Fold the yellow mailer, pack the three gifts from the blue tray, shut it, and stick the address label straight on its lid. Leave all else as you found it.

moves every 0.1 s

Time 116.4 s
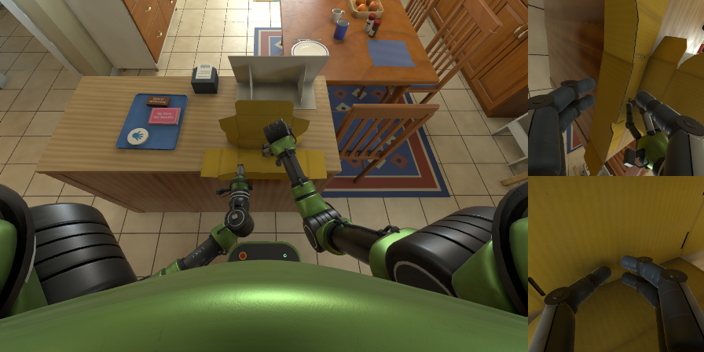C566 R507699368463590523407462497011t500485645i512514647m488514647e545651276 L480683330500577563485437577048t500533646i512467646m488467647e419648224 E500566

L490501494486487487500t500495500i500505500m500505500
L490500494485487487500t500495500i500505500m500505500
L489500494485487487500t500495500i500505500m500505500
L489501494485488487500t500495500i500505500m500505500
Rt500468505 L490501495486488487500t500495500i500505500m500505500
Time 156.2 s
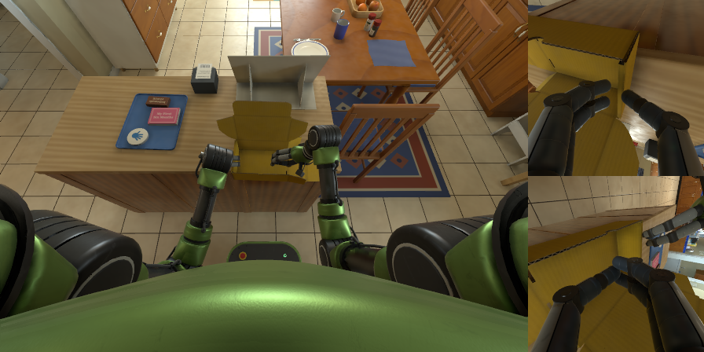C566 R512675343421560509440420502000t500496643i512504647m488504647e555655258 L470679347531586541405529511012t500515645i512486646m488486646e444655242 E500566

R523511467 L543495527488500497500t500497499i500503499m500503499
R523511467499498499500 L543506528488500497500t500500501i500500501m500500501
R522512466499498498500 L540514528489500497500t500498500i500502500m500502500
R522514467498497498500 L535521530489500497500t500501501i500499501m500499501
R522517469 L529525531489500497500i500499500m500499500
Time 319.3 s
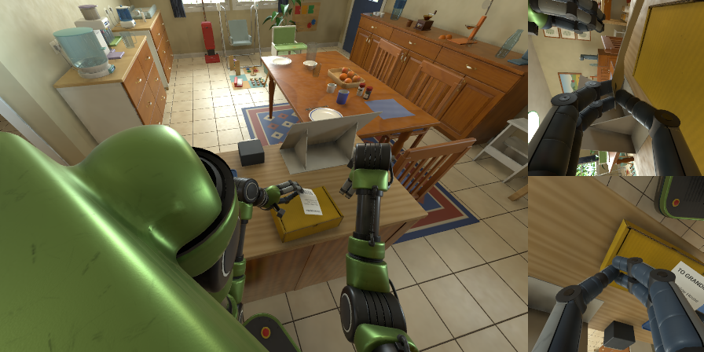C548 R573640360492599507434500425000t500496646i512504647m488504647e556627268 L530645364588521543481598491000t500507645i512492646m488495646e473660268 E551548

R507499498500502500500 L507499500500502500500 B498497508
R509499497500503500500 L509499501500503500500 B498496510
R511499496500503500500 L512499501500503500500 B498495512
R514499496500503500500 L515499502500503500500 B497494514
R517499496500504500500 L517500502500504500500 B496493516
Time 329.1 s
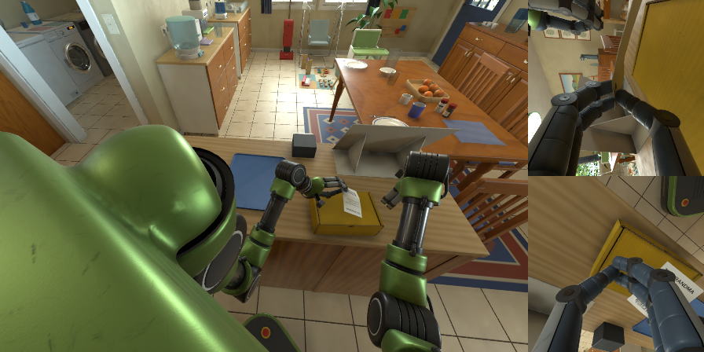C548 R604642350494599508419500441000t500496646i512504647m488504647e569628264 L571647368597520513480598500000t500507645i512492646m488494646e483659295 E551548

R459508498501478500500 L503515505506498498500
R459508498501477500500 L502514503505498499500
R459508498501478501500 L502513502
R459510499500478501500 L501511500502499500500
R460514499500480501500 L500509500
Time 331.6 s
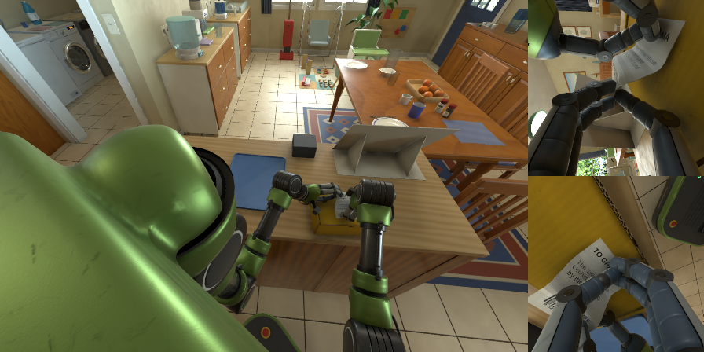C548 R576662351491599506451500413000t500499643i512501645m488501645e557640254 L570655368597518517481598506000t500507645i512493646m488494646e479660289 E551548

Rt500504498i500496498m500496498 L500500500500500503500
Rt500499500i500501500m500501500 L501501502499500507500
Rt500502499i500499500m500498499 L501501503499499510500
Rt500512493i500491496m500490495 L501501503498499510500t500494497m500508496
Rt500520488i500484492m500483491 L500500502499499510500t500493497i500504498m500509496
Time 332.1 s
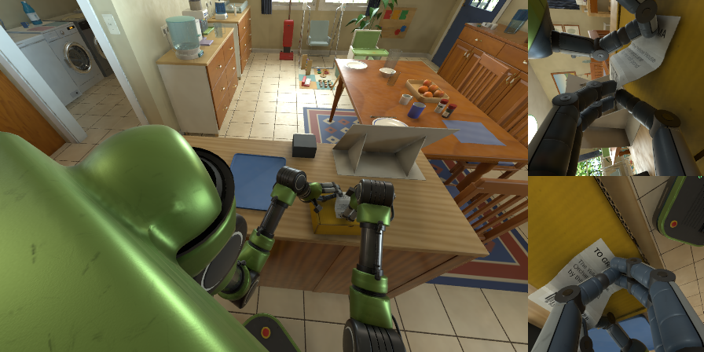C548 R576663351491599505451500413000t500499642i512502644m488502645e557640254 L570656370594529517470595504000t500507645i512493646m488494646e482660292 E551548

R500506498t500521487i500483491m500482490 L500500502499499509500t500495498i500503499m500507497
Ri500483492m500483491
Rt500518489
hold
hold
R501505498500499501500
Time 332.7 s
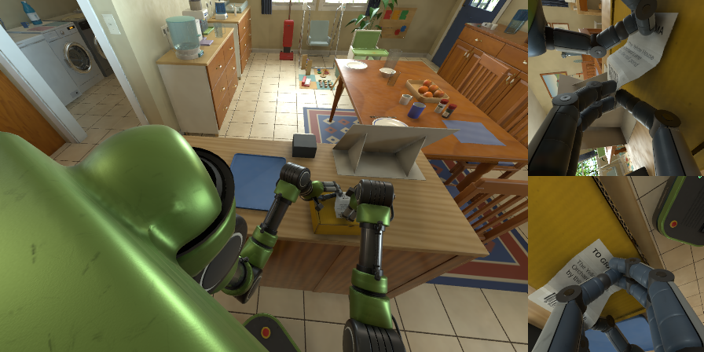C548 R576663351491599505451500413000t500500642i512500644m488501645e557640254 L570656370592535517464593503000t500507645i512493646m488494646e484659295 E551548

Rt500516490i500487493m500486492
Rt500510494i500491496m500491495 L501500500
Rt500504498i500496499m500496498
Rt500498501i500501502m500501501
Rt500497501i500503502m500502501
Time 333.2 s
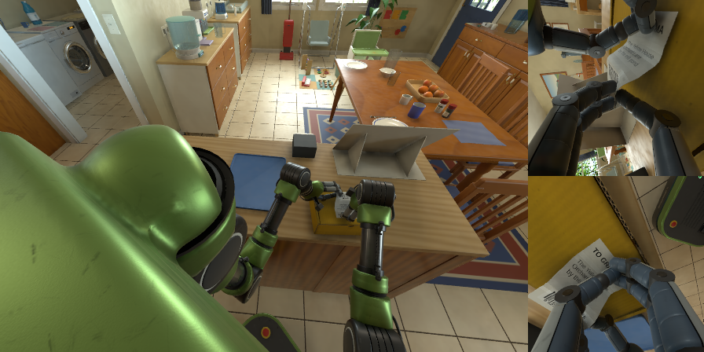C548 R576663351490599506451500413000t500498643i512501644m488502645e558640254 L570656370592535517464593503000t500507645i512493646m488494646e484659295 E551548

R500506498t500502499i500499501m500498499
Rt500512494i500492497m500490495
R500506498t500521487i500485492m500483490 Lt500496499i500502499m500505498
R501506502i500485492 L500500498t500499500i500501500m500502500
R502505507m500484491 Lt500501500i500499500m500499500
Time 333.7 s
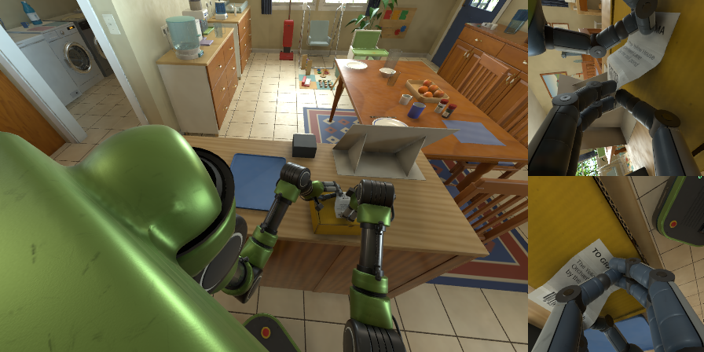C548 R576663351490599505451500413000t500500641i512501643m488500644e558640255 L570656370592535517464593503000t500507645i512493646m488494647e484659295 E551548

R502505513t500518489i500485493 L500500498t500502500i500498500m500498500
R502505516i500484493 Lt500504500i500496500m500497500
R501505516i500485493 Lt500505500i500495500m500495500
R501505515 Lt500508500i500494500m500492500
R501505511t500513493i500489496m500489494 Lt500508500
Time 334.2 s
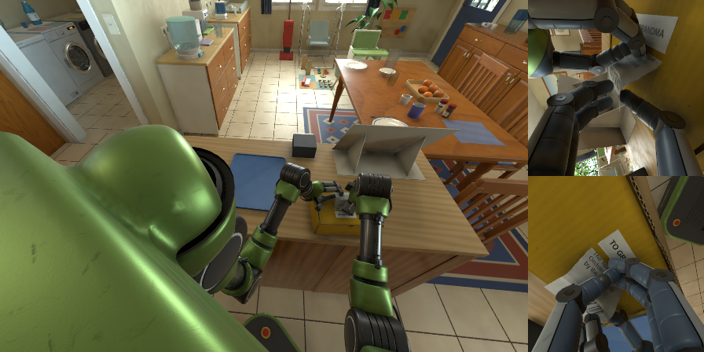C548 R577663358491599505451500413000t500501641i512500643m488501645e558636259 L570656370592535518464593503008t500514645i512488646m488489647e484659295 E551548

R500505508t500508496i500492498m500490496 L500500498t500507500i500496501
Rt500504499i500495500m500492498 Lt500504500
Rt500500501i500498501m500494499
Rt500499501i500498500m500495499
Lt500500501
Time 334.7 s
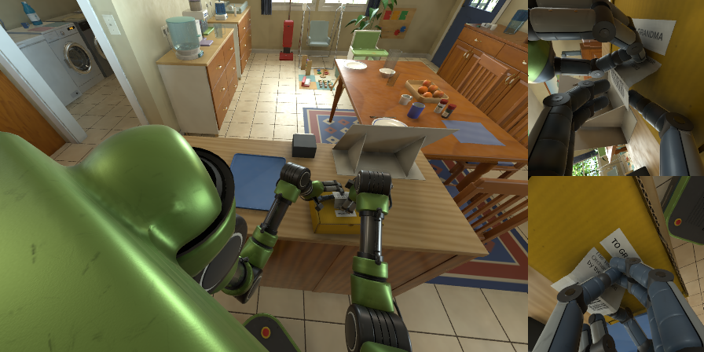C547 R578662359491599506451500413000t500500643i512502645m488504647e559635261 L570656371592535518464593504019t500520645i512484647m488484647e484659296 E551548

Rm500494498 L500501498499500500500t500499500
hold
Lt500498500
L500501499
R498508500 L501501504t500497500
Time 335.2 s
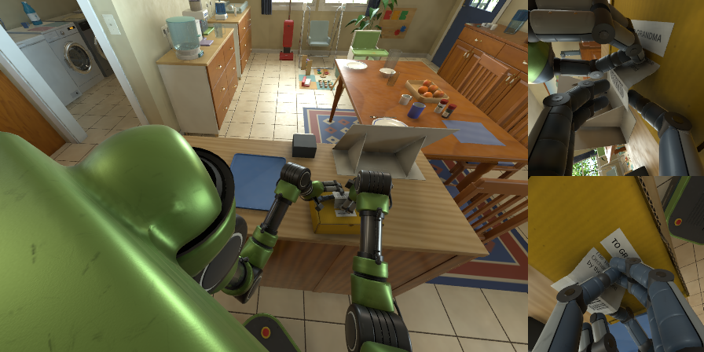C548 R578662360490599506451500413000t500499643i512502645m488504647e559635261 L570656370592535518463593503018t500520646i512484647m488484647e484659295 E551548

R498508498 L501500511t500497499
Rt500501500 L501500516
L501499518
Rt500500501i500501501m500499499 L500499519
L498497520
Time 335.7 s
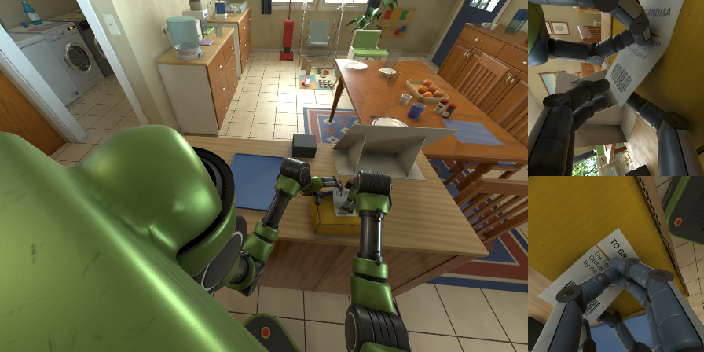C548 R578662359491599506451500413000t500498644i512501644m488502646e558635261 L570656376592535517464593503015t500516645i512484647m488484647e486658300 E551548

L489491522
Ri500500501 L477483521
Rt500501500m500498499 L461478515
L449477506t500501500
Rt500501499i500499500m500497498 L442477499501500499500
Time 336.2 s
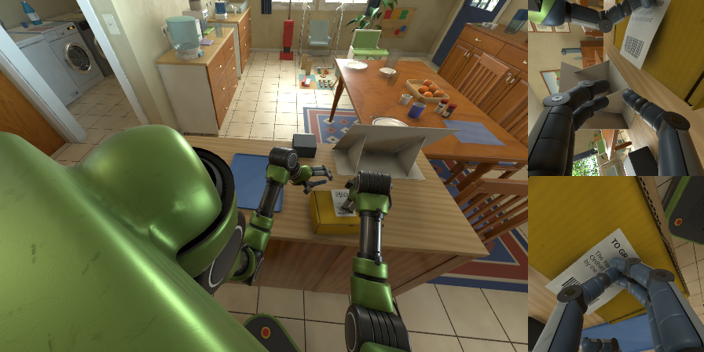C548 R577662359491599506451500413000t500499644i512501645m488503646e558635260 L558649384592535518464593503015t500517645i512484647m488484647e485657305 E551548

L443478496502499499500
R499507498t500503499i500497500m500495498 L459485496502499499500
Rt500508496i500494498m500492496
Rt500509496i500493498m500491496
Rt500507497i500495499m500493497 L500499499
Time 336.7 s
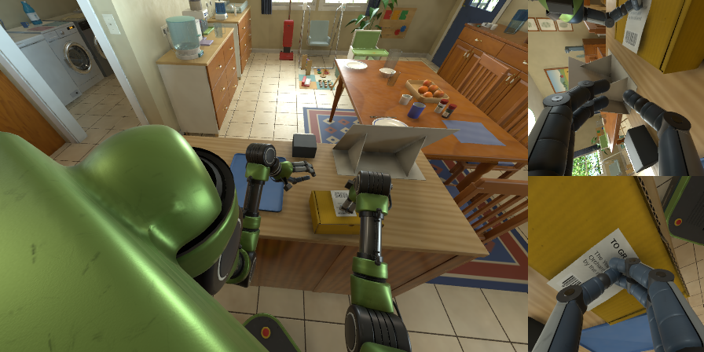C548 R578662359491599506451500413000t500500643i512500644m488502646e559635260 L543644383592534519465594504016t500517645i512484647m488484647e481658303 E551548

Rt500507496i500494498m500492496
Rt500507497i500495499m500493497
R499505498t500507496i500494498m500492496
R499499498t500508496i500493498m500491496
R500495501
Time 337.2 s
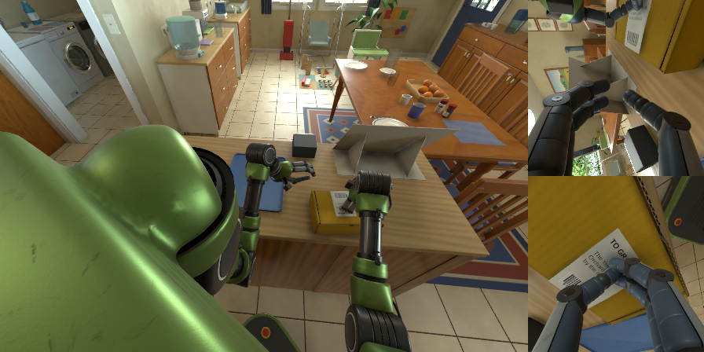C548 R577662359491599505451500413000t500500643i512500644m488502646e558635260 L543644383592534519465594504016t500517645i512484647m488484647e481658303 E551548

R501495508t500509496
R502497516t500506498i500495498m500494497
R504499524t500503499i500497499m500496498
R505500528t500499500i500499500m500499499
R507500531t500497501i500502500m500501500
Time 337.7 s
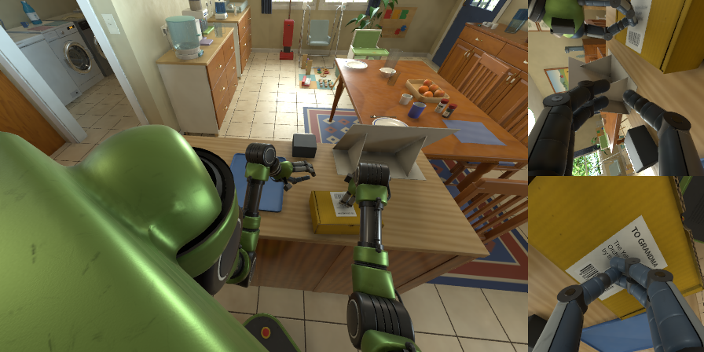C548 R578662366490599505451499413000t500499644i512502646m488503646e559628266 L543643382592534519465594504016t500517645i512484647m488484647e481658303 E551548

R507501529t500496501m500501500
R505503522i500502501m500501500
R504505514t500498501
R502508507t500498501i500501501m500500499
R501509502t500498500
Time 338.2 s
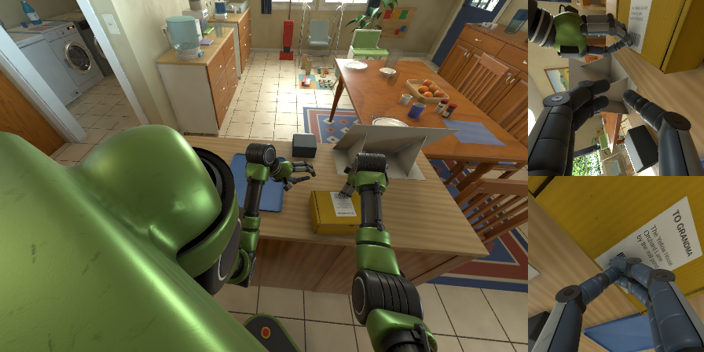C548 R581662376490599505451500413000t500498643i512503645m488503646e561618274 L543643383592534519465594504016t500517645i512484647m488484647e481658303 E551548

R500510498i500501501
R500510495i500501501
R500509488t500497501i500502502
R500509480t500497501i500503502m500501501
R500508471t500504498i500499500m500496498
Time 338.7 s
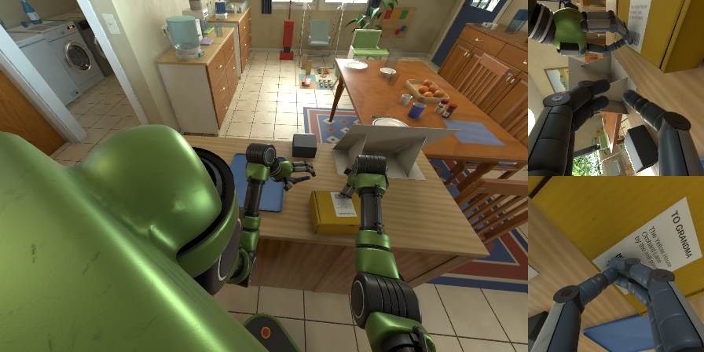C548 R581662374491599506451501413000t500497643i512500643m488503645e561622271 L543644383592534519465594504016t500517645i512484647m488484647e481658303 E551548

R499508465t500513493i500493497m500489495
R499507463t500520488i500487494m500484491
R499506464
R499506467
R499505470t500518489
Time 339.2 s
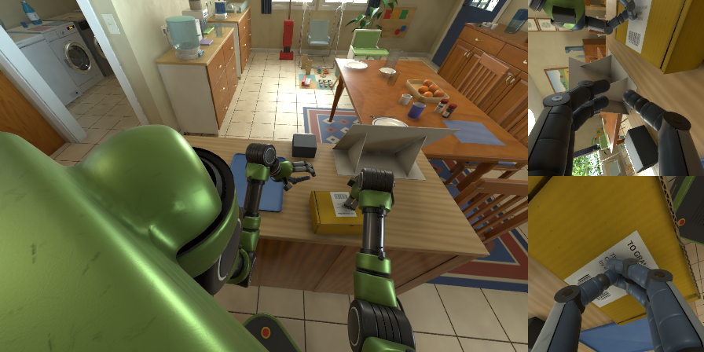C548 R580663361491599506452501413000t500499641i512497642m488500644e560634261 L543643383592534519465594504016t500517645i512484647m488484647e481658303 E551548

R498505475i500489494m500485492
R498505480
R498505487t500519490i500488495
hold
R499504495
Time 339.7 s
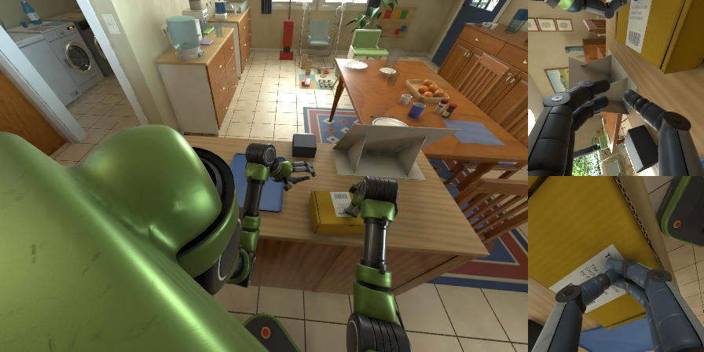C548 R580663355490599506452501413000t500500642i512496643m488500644e559638257 L543644383592534519465594504016t500517645i512484647m488484647e481658303 E551548

Rt500519489
Rt500516491i500491495m500487493
R498505496t500514492i500492496m500488494
R493505495
R489505496t500515492
R487505499
R488505505t500514492i500492496
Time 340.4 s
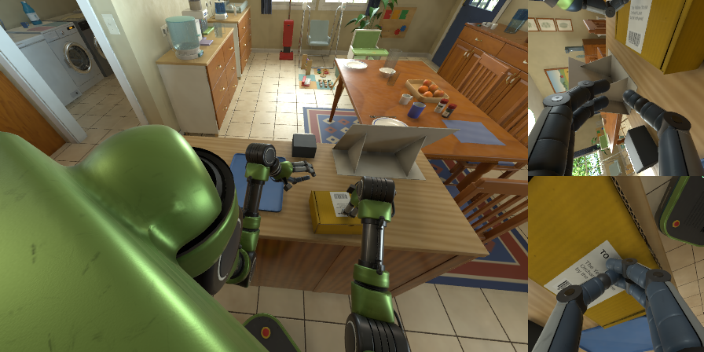C548 R577663355491599506451501413000t500500642i512497643m488500645e558638257 L543643383592534519465594504016t500517645i512484647m488484647e480658303 E551548

R492505514t500512493i500493497m500489494
R495505522
R498505528t500513493i500492496
R500506531t500514492i500491496m500487494
R501506531t500515491i500490495m500487493
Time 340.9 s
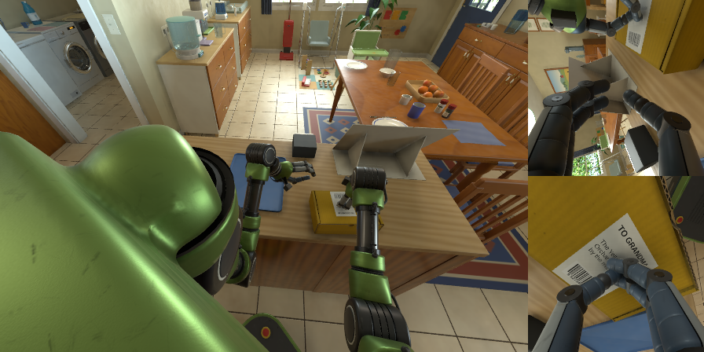C548 R576663365490599505451500413000t500501642i512498643m488501645e558631265 L543643383592534519465594504016t500517645i512484647m488484647e481658303 E551548

R501506530
R500506527
R500507522t500516491i500489495m500486493
R501506513t500516490m500485492
R502504506t500515491m500486493
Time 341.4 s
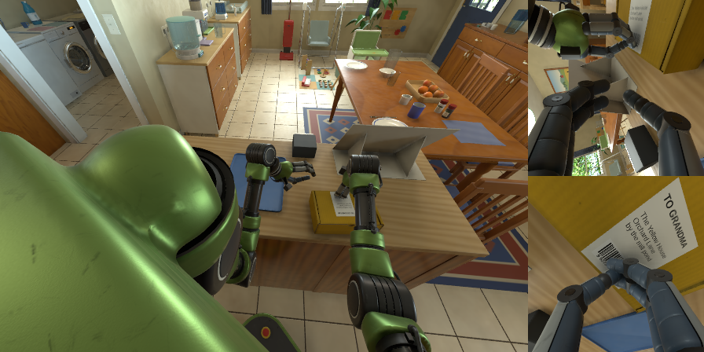C548 R576662376490599505451500413000t500501642i512498643m488501645e559620273 L543643383592534519465594504016t500517645i512484647m488484647e481658303 E551548

R502499500i500490495m500487493
R503491498t500514491
R505480496t500513493i500490496m500488494
R506472495
R504477495t500511493i500492496m500489494
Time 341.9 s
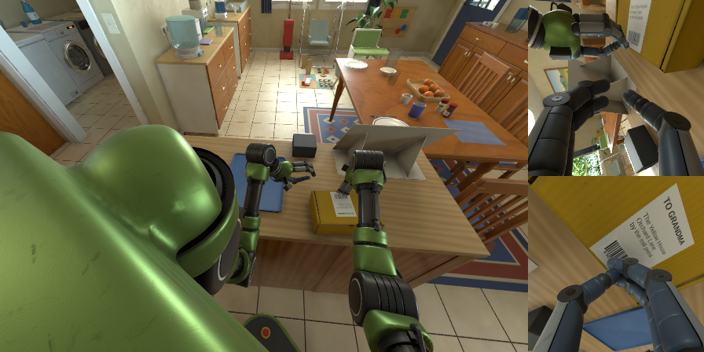C548 R577657375490599505451500413000t500501642i512498644m488501645e559619273 L542644382592534519465594504016t500517645i512484647m488484647e480658302 E551548

Rt500506497i500497498m500494497
hold
Rt500507497i500495498m500493497
Rt500504498i500498499m500495498
Rt500499500i500502501m500499499
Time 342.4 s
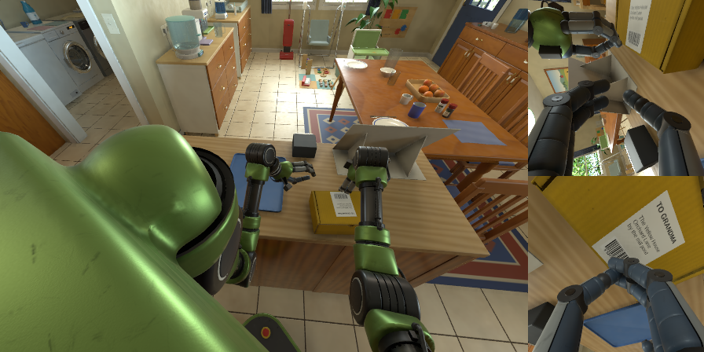C548 R578655375490599505451500413000t500500643i512500644m488502646e560619273 L542644382592534519465594504016t500517645i512484647m488484647e480658302 E551548

R501499498500501500500t500496501i500504502m500501500 Lt500503500i500497500m500497500
R512496493500507500500t500491502i500509503m500506501 L497498497501500500500t500511500i500489500m500489500
R527491487500514500500t500480503i500519503m500517502 L494497495502500499500t500511500i500488500m500488500
R539487483500519500500t500472502i500527502m500520501 L492495494502499499500
R543486481500522500500t500476501i500523501m500522500 L492495493502499499500i500496500m500496500
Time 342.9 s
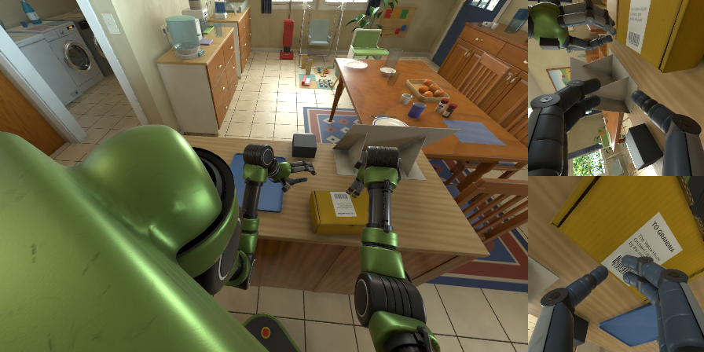C548 R587652371491599507438500422025t500477645i512520647m488519647e562620272 L541643381592533520466594506039t500528645i512473647m488473647e480658301 E551548

R544486481500523500500t500487500i500514500m500514500 L492494493502499499500
R544486481500523499500 L491495493503499498500
R544486481500522499500t500499500m500502500 L491495493503499498500
R544485481500522500500i500501500 L491495492
R544485481500523500500t500501500 L492494493502499499500
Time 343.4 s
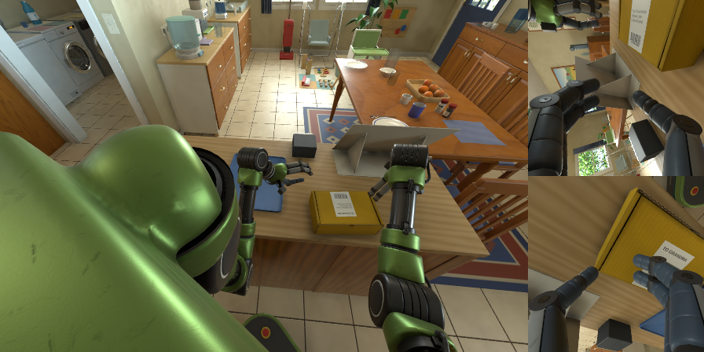C548 R607646364494599510415500448042t500469645i512529647m488529647e569619271 L537641379593530523467594508040t500529645i512472647m488472647e478659297 E551548

R545485481499523500500 L492494493502499499500
R544486481499523499500t500501500i500499499m500499499 L492495493503499499500
R543486481500522499500 L491495493503499499500
R531490485500516499500i500499500 L493496494502499499500
R517493492500509500500
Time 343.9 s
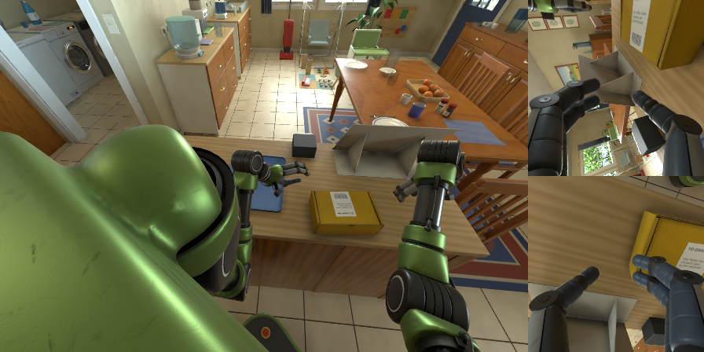C548 R624641357497599511403500476040t500470645i512528646m488528646e577615271 L533639377593528525469594511040t500529645i512472647m488472647e477660294 E551548

hold
R501499498
hold
hold
hold
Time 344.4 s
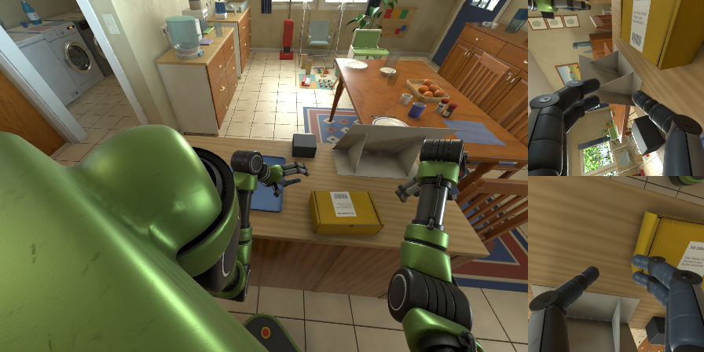C548 R625640357497599511403500477040t500470645i512528647m488528646e578614271 L533639376593528525469594511040t500529645i512472647m488472647e477660293 E551548

L500498498
hold
L499498498
hold
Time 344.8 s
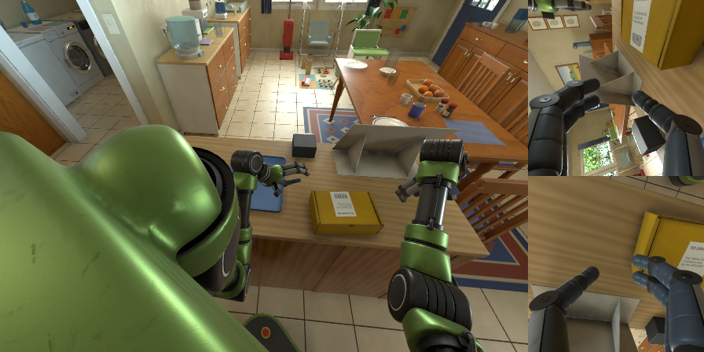C548 R625640357497599511403500477040t500470645i512528647m488528646e578614271 L533638376593528525469594511040t500529645i512472647m488472647e477660293 E551548

hold
hold
hold
hold
hold
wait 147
done
